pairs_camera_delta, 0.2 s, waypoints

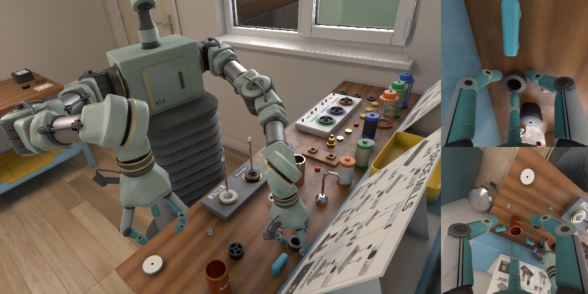R -124 156 587, 12 82 56, 66 -49 57, 64, tips 0 -40 146, 34 20 147, -34 20 147. L 199 247 774, 28 81 51, -94 12 32, 49, tips 0 32 146, 28 -17 147, -28 -16 147. Base. Camera 680, -11 -82 -56

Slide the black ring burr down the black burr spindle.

R: position x=+0 y=+0 z=+0 rotation rx=+0.0 ry=+0.0 rz=+0.1 grip=+1 thumb thumb_x=+0 thumb_y=+0 thumb_z=+0 index index_x=+0 index_y=+0 index_z=+0 middle middle_x=+0 middle_y=+0 middle_z=+0 | L: position x=+0 y=+0 z=+1 grip=-2 thumb thumb_x=+0 thumb_y=-1 thumb_z=+0 index index_x=-2 index_y=+1 index_z=-1 middle middle_x=+2 middle_y=+1 middle_z=+0 | base forward=+0 left=+0 turn_left=+0.0
